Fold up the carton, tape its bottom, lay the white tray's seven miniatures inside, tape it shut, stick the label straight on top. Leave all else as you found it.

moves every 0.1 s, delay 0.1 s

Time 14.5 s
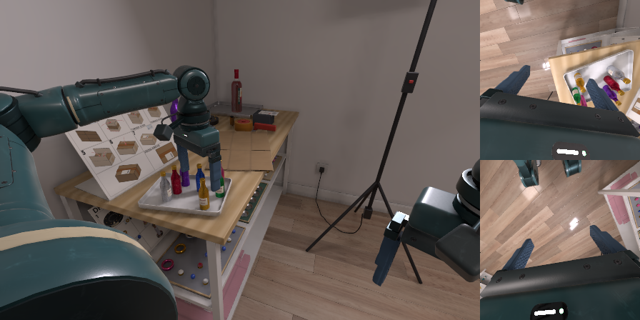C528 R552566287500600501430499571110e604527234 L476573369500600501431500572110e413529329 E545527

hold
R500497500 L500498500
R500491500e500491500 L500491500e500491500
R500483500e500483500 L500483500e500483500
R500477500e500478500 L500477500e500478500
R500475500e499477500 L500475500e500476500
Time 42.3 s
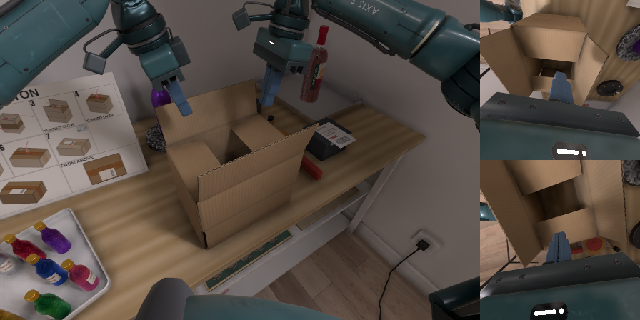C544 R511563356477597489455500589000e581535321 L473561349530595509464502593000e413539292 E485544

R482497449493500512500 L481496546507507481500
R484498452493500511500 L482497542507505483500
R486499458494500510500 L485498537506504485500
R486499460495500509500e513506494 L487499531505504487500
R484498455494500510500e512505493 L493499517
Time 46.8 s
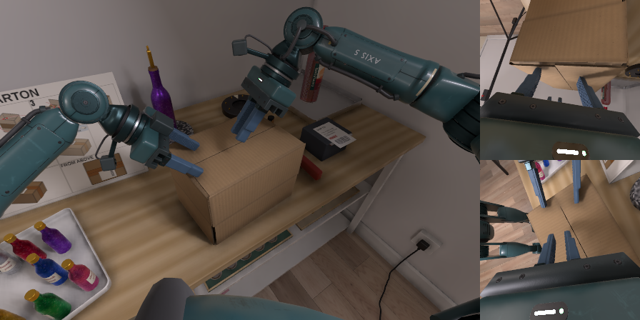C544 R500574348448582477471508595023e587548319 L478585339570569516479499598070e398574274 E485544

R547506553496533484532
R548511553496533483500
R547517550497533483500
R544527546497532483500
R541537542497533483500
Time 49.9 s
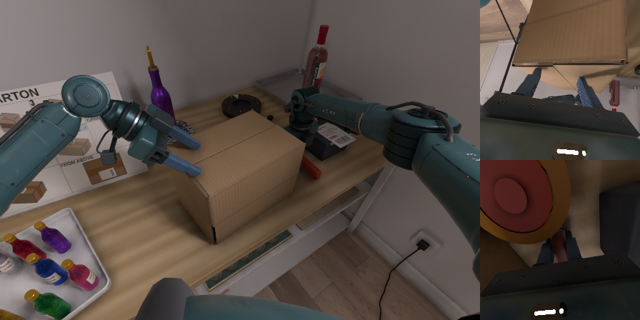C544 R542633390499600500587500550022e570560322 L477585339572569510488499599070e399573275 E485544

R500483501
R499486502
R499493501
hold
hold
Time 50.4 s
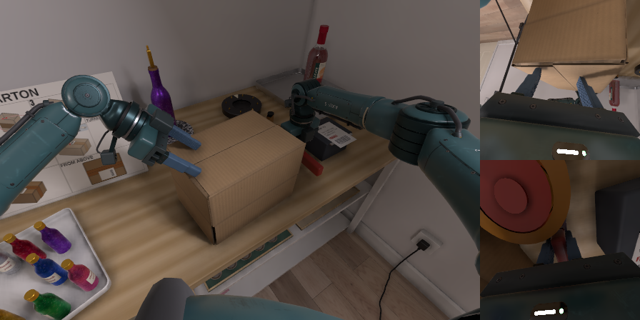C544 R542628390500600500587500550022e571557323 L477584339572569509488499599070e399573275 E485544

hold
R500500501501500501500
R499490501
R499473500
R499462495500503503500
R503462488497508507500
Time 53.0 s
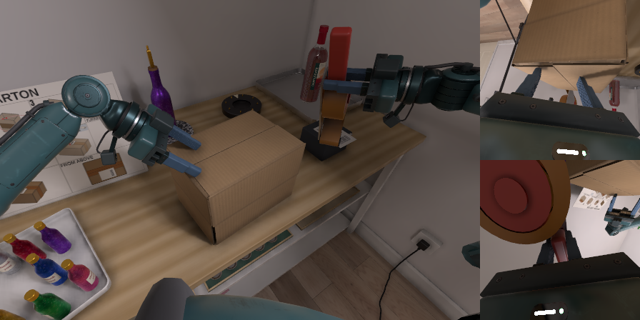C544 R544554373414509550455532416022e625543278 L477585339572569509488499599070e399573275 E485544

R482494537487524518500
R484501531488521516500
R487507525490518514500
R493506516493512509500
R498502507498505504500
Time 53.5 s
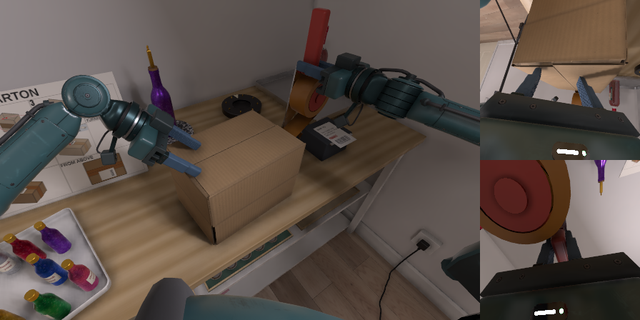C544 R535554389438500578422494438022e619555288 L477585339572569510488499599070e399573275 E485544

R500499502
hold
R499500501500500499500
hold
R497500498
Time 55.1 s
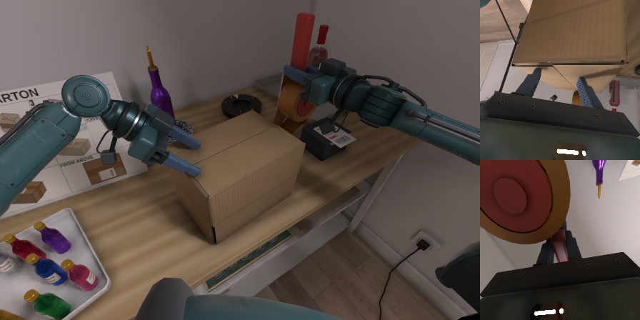C544 R528555385440500580420499440022e616561289 L477585339572569509488499599070e399573275 E485544

R495481497499500501500
R494476496500500500500
R494478497
R495480498499499501500
R495483498499499501500
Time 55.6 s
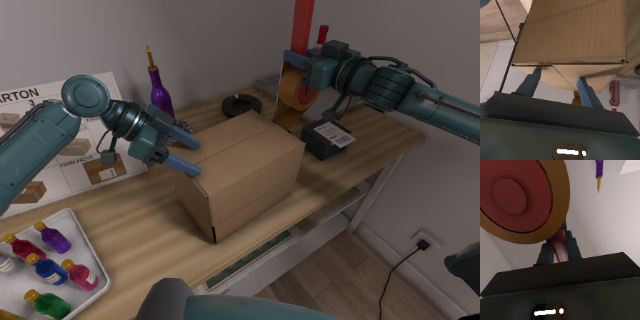C544 R527545384440500580420503440022e616556291 L477585339571569510488499599070e399573275 E485544

R495485497499500501500
R494487496500500501500
R491492495500500501500
R489497493500500500500e497500504
R488500493500499500500e497499504
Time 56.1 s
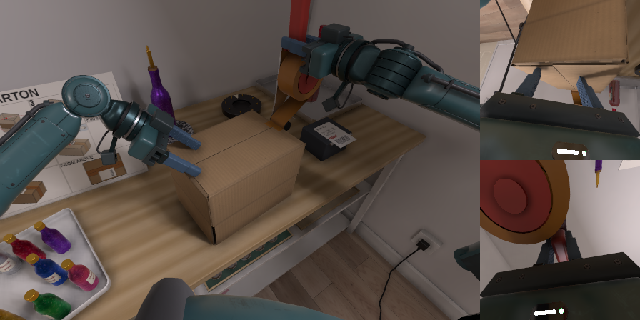C544 R524539382440500580420507441022e616553293 L478585339572569510488499599070e399573275 E485544

R489501493499499501500
R488501493499499501500
R489501493
R492502495
R495502498497499503500
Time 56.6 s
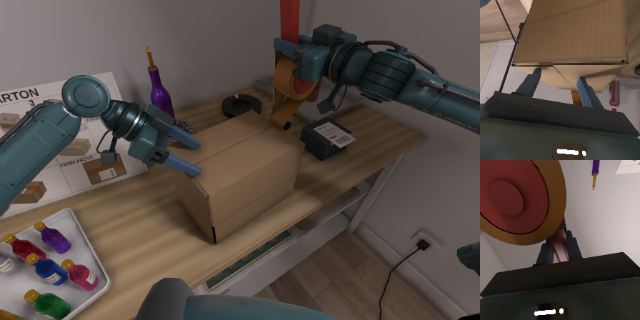C544 R520539379440500580420513441023e615553294 L477585339572569510488499599070e399573275 E485544

R496502499
hold
hold
R496503498497500503500
L498509502499499503477
R496503498 L494500510499497506500
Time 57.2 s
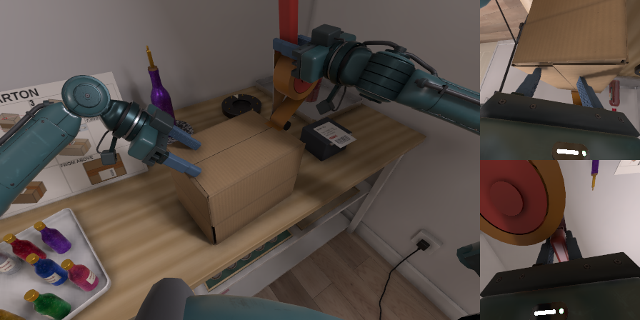C544 R520539379440500580420513441023e615553294 L477585339572569509488499599070e399573275 E485544

L487493520498495509460
L477492529499502511460
R500499500500501501500 L469497531499511511460
L477508519499511507460
R498500498501500499500 L489517507500507504500
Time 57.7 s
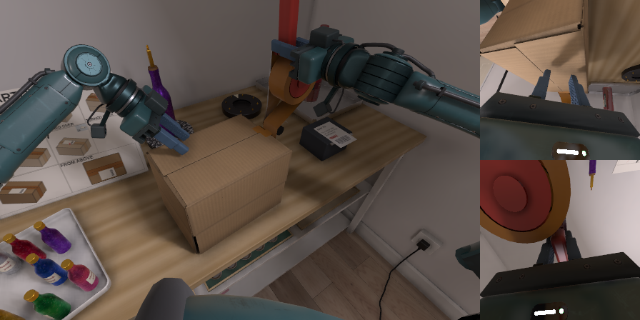C545 R519539378441500580420509441021e614554294 L468583350560580505492500600032e404563283 E485544

R489499491503500496500 L496514501
R478500483506500492500
R472501481507500490500
R472501481507500490500
R472501481506499492500
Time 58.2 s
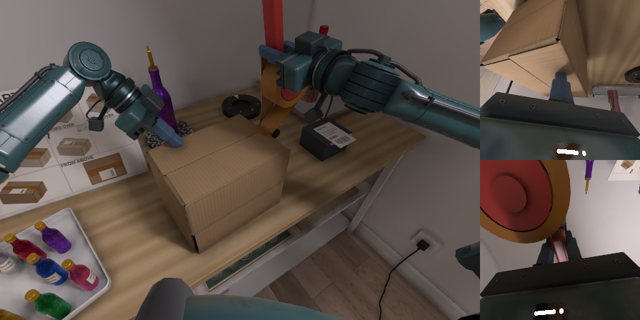C544 R511540372441500581421523443022e611556298 L465585352558581502498499600000e405562285 E485544

R470503480505499493500
R470506480505499493500
R470509480505498492500e480506516
R470510479505498492500e478506516
R470511480505499491500e476508516
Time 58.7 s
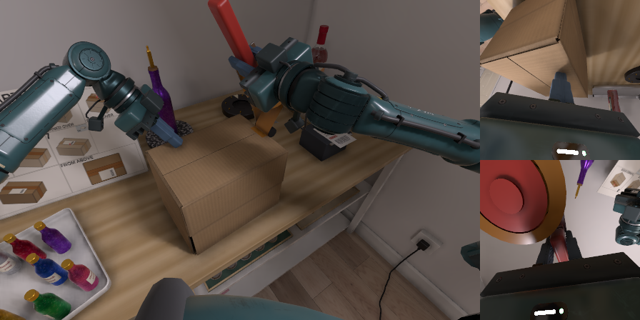C544 R497540361442500581428547449023e601559307 L465585352558581502498499600000e405562285 E485544

R471513481505499491500e474509515
R473514482506499490500e473510513
R473515482507500490500e473509513
R474516483507500490500
R475517483507499489500
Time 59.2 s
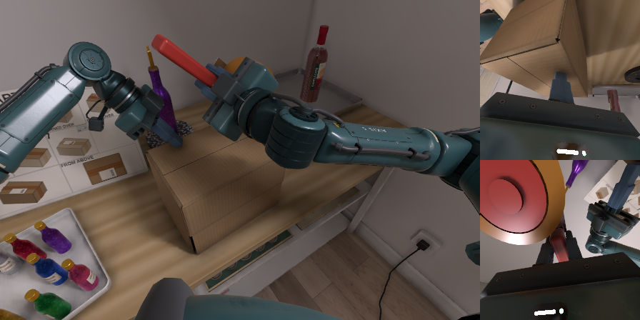C544 R482546350441499581440568457023e587563315 L465585352558581502498499600000e405562285 E485544

R476518484507499489500
R476518483507500489500
R476518484507500490500e471506507
R477518484507500490500e472505506
R477519484507499490500e472506503
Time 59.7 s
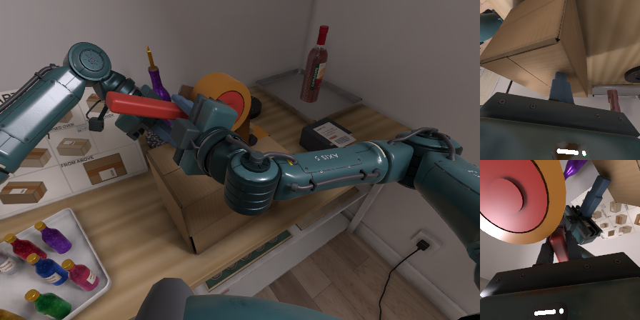C544 R470554341441500581457585469023e571567320 L465585352558581502498499600000e405562285 E485544

R478520485507499490500e474506502
R478520485507500490500
R477517484506500491500
R476515483505500493500
R474511482503500496500
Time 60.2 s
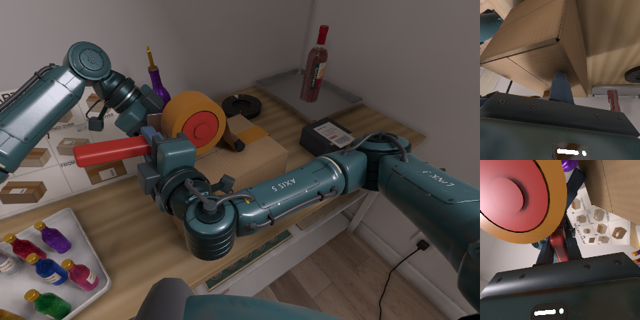C544 R456565331441500581478596485022e556571321 L465585352558581502498499600000e405562285 E485544

R473506482501500498500e466506495
R473507481500499498500e466503494
R474509482502499497500
R474511482503500496500
R476511483503500495500
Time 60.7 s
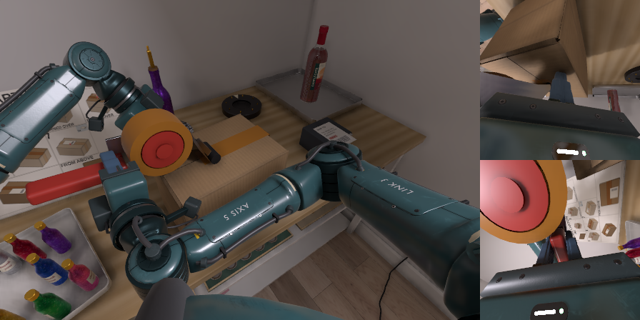C544 R442570321441500581487599491022e537573318 L465585352558581502498499600000e405562285 E485544

R482510487503500496500
R488507492502500498500
R491505495501499499500
R491504494500499499500
R492505495500500499500
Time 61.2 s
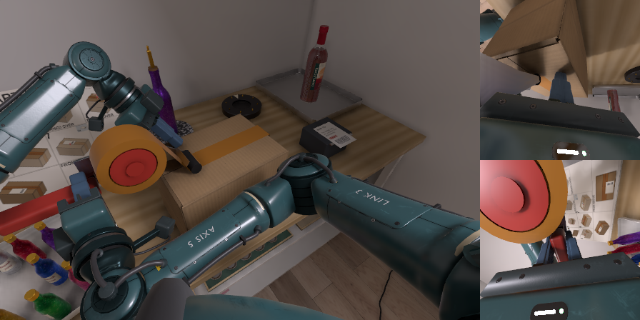C544 R432574314441500581495600497022e526575313 L465585352558581502498499600000e405562285 E485544

R492505495501500499500e490499496
R492506496e491499496
R493508496
R497511498498500502500
R500511500
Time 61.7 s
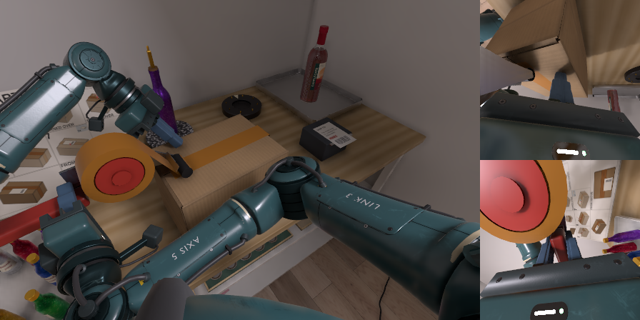C544 R428577311441499581499600500022e521575311 L465585352558581502498499600000e405562285 E485544

R502510503
R503509504
hold
hold
R501503503
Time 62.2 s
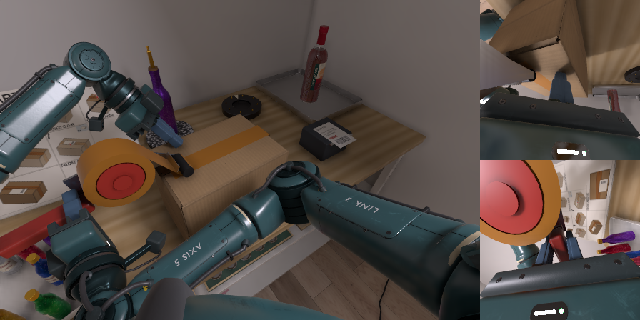C544 R428581311441499581499600500024e522577311 L465585352558581502498499600000e405562285 E485544

hold
R501502502 Le499500500
Le495494499
Le493488500
L500511501e492486499
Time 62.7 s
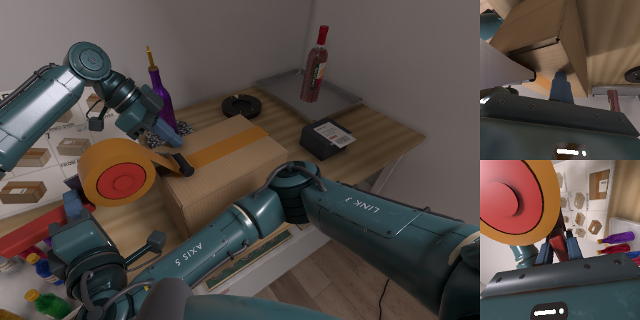C544 R429581311441499580499600500024e522577311 L465585352558581502498499600000e404560285 E485544

L499511501e494487500
Le494486499
hold
hold
R501508502 L499515501499499502500
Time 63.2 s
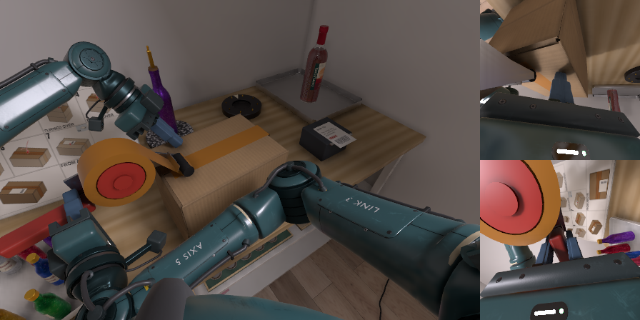C544 R429581311441499580499600500024e522577311 L466585352558581502498499600000e401552285 E485544

R502513503 L499518501498499503500
R503516503 L499519500
R502516503
R501512503
R500505503496500504500
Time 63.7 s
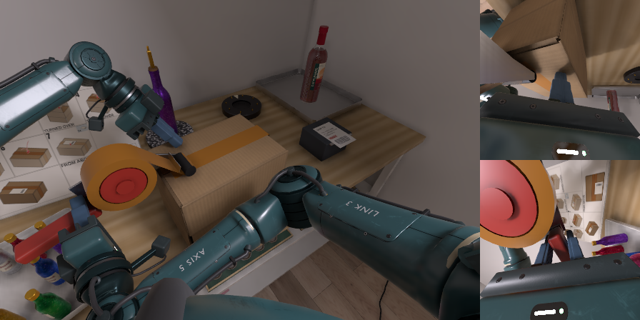C544 R429586311441499581500600501027e523579310 L465585352558582502498499600000e401552285 E485544

R495494499493500508500
R491483495491500511500e491499496 L498517500
R491473492 L496506498e497497498
R495464493497500503500 L493492496e494491497
R501460496501500499500 L491479495e493486497
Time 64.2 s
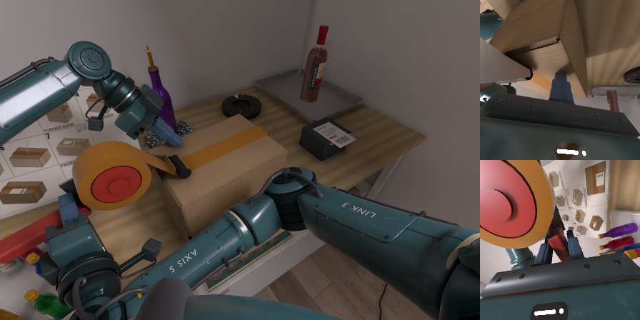C544 R427580309441500581491599493026e520578308 L465585352557582502497500600000e400551284 E485544

R508464500502500498500 L494471495
R523473513501500500500 L497481497
R535482525500500502500
R542488532
R541489531499500502500e550489519
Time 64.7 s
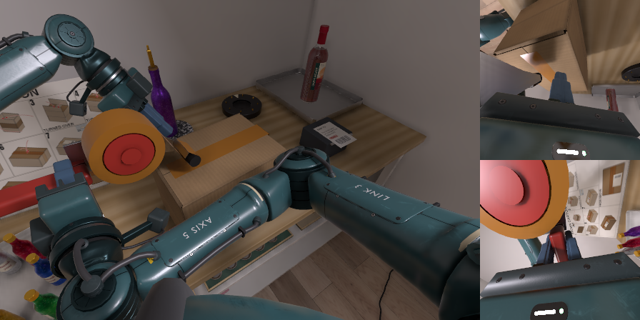C545 R436564313441500581492599493022e527572315 L462576349556583501497501600000e398546283 E485544

R540487531497501504500
R538485530496501506500
R537484529496500507500
R536483528495500507500
R537482529495501508500e549487499
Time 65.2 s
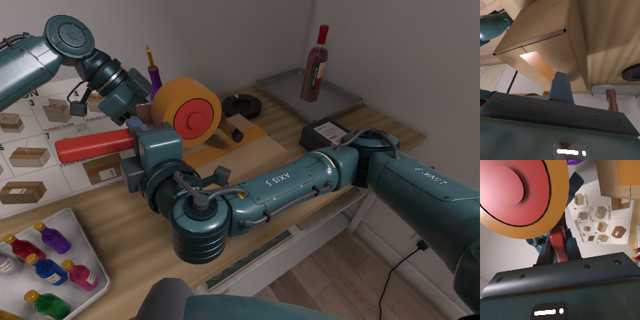C545 R457557329440500580482597486022e555568321 L462576349556583501497501600000e398546283 E485544

R537482529495501508500
R536483528495500507500
R535484526495500506500
R522490516498501504500
R507496506500501501500
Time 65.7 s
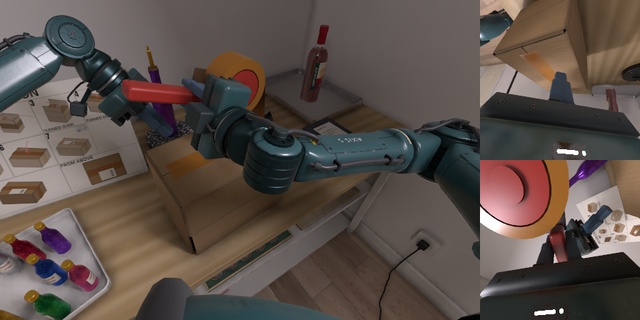C545 R475549343440500580469592476022e582562317 L462576349556583501497501600000e398546283 E485544

R499499500
hold
R500499499502500499500 L500500499500502501500
R500500500502500498500 L497502497502513505500
R500500500 L493505495505525509500
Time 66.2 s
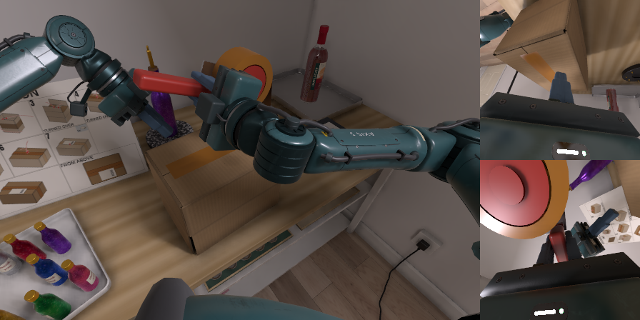C545 R479547346441500581466591475022e584562317 L462576349556583500498501600000e399546283 E485544

L492507494506531511500
L492508495505532511500
R500499499501500499500 L492506496505531511500
L491506496506531511500
L491506496506531511500e510491505
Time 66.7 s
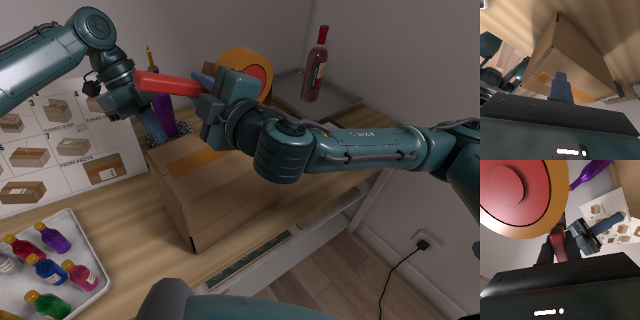C545 R479547346441500581467591476022e584561317 L459580347537592485546496589000e408542289 E485544

L491508497505530511500e509491503
R500500500501500499500 L495514498503519507500
L499518499
L499512500
L500504500
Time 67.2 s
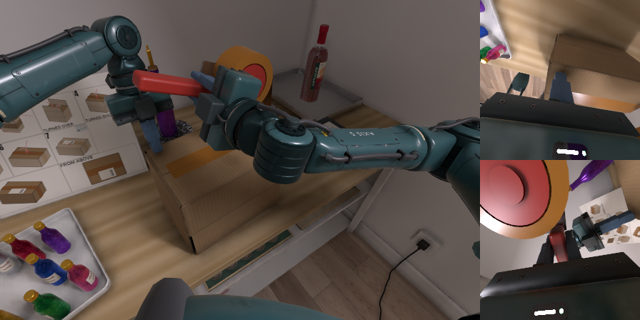C545 R479547346441500581467591476022e584561317 L455585346513597481581500559000e411541291 E485544

hold
hold
L500506500
L500508501
L505508504
L512508508
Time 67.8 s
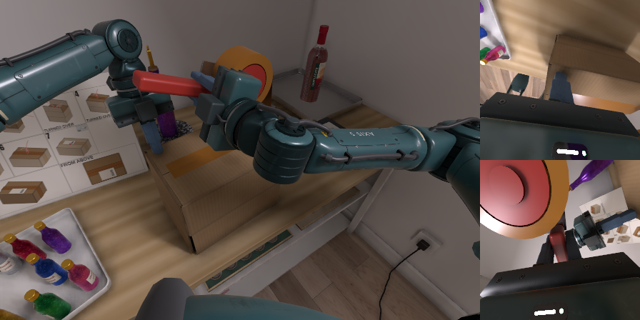C544 R479547346441500581467591476022e584561317 L455586346513597482581500559000e411541291 E485544

L516508510
L516508510
L510508507
hold
L502508501
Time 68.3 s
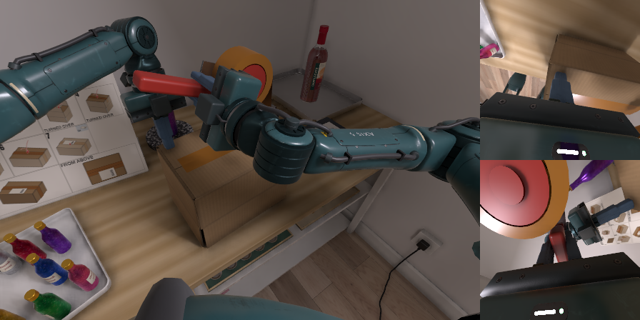C544 R479547346441500581467591476022e584561317 L460586350513597481581501559000e419540294 E485544

hold
R498501500501500499500
R485506492502500497500e482502507
R472512484503500495500e465508510
R466515480504500495500e456512509
R466516479504500495500e456512507
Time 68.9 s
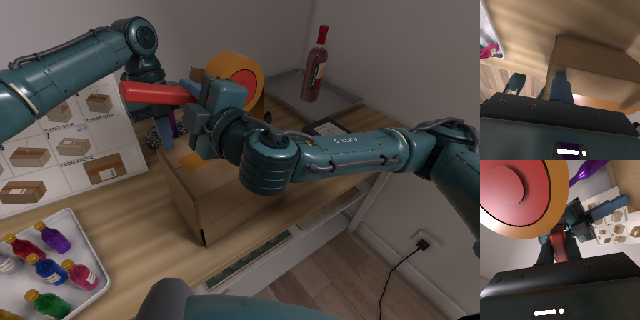C544 R473549342441500581470593478022e576564320 L460586350513597482581500559000e419541294 E485544

R466515479503500495500e455511504
R465515479503500495500e456509501
R466515479504500495500e457508498
R467515479504500495500e458507496
R466516479503499495500e459507493
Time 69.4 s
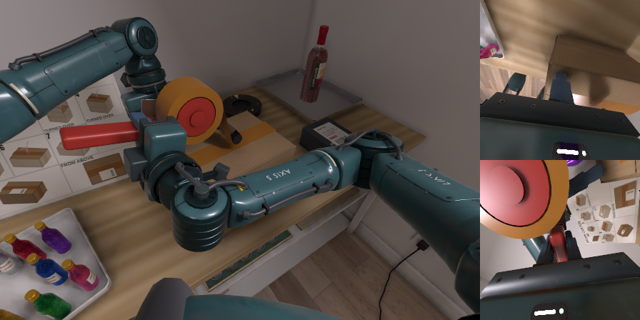C544 R454558331442500581478596484022e552570321 L461586350513597482581500559000e419541294 E485544

R468515481503499495500e463506491
R481517489e478506492
R492519495501500498500e492507495
R493515495501500498500e492505495
R487510492501500498500e485503494
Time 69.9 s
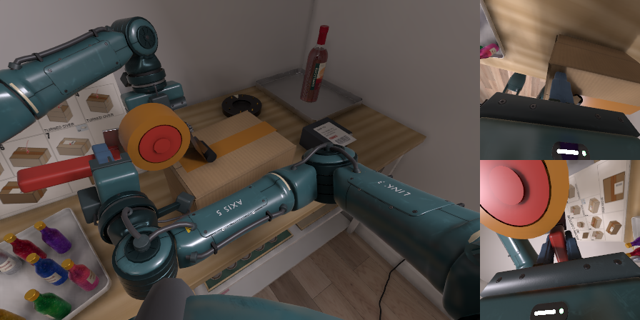C544 R441566322442500581483598488022e537574317 L461586350513597482581500559000e419541294 E485544

R484508489500500499500e481504492
R484507489500500499500e481504492
R484507489500500499500e482504491
R484507489501499499500e483504491
R487506492500499500500e486503492
